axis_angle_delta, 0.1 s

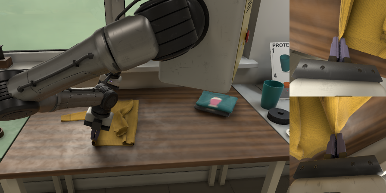R 474 -153 83, 32 14 -94, 86 37 35, 3. L 369 83 39, 27 12 -96, -88 -38 -29, 3. Base. Camera -123 663 584, 38 -80 -46, -90 -43 -1

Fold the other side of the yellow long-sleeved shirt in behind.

right position: -2.0 -0.8 -0.7; rotation: 0.32 -0.95 -0.02 4.3; gripper: 0.0
left position: -0.7 -0.3 -0.1; rotation: 0.38 -0.92 0.01 3.8; gripper: 0.0
base: 0.0 0.0 0.0
